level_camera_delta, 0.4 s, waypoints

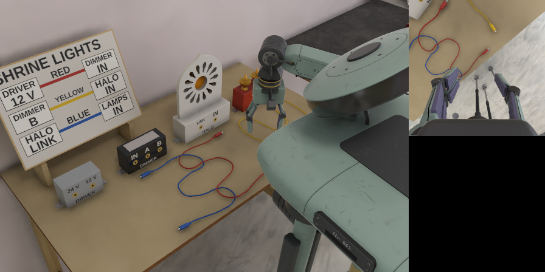R 182 815 1039, 1 100 3, 100 -1 -1, 75. Base. Camera 1040, 0 64 77, 100 0 0

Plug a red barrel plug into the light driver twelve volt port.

R508606506504572499452 B500500500
